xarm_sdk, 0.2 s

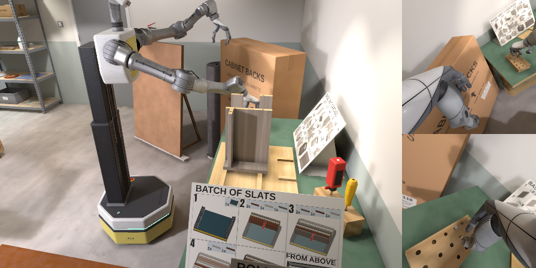R 824 -114 820, 0 0 -100, 99 12 0, 6, tips 16 34 134, 17 66 136, 7 47 81, -11 43 72. L 650 295 1186, -17 0 -98, -97 16 17, 67, tips 12 -9 134, 25 -93 135, 7 -93 136, -12 -93 132. Base. Camera 568 -1710 1509, -3 89 -45, 100 2 -3
right.set_servo_cartesian([824.4, -113.9, 819.8, 179.9, 0.1, 96.7])
right.set_gripper_position(48)
right.move_thumb(15.9, 34.5, 134.2)
right.move_index(16.9, 66.1, 135.5)
right.move_middle(7.1, 47.0, 80.6)
right.move_ring(-10.5, 43.2, 71.8)
left.set_servo_cartesian([650.4, 295.4, 1186.0, 170.2, -1.6, -99.3])
left.set_gripper_position(553)
left.move_thumb(11.8, -9.2, 133.8)
left.move_index(25.0, -92.9, 135.4)
left.move_middle(6.7, -92.8, 135.5)
left.move_ring(-11.6, -93.3, 131.6)
base.move(0.0, 0.0, 0.0)

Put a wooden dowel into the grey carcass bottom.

right.set_servo_cartesian([824.9, -114.2, 817.5, 179.5, 0.3, 96.7])
right.set_gripper_position(45)
right.move_thumb(16.1, 34.7, 134.7)
right.move_index(16.7, 66.2, 135.7)
right.move_middle(7.0, 46.9, 80.6)
right.move_ring(-10.5, 43.2, 71.9)
left.set_servo_cartesian([650.0, 295.3, 1186.1, 170.1, -1.6, -99.3])
left.move_thumb(12.1, -8.4, 134.2)
left.move_index(25.7, -92.2, 135.4)
left.move_middle(6.7, -92.7, 135.5)
left.move_ring(-11.5, -93.4, 131.6)
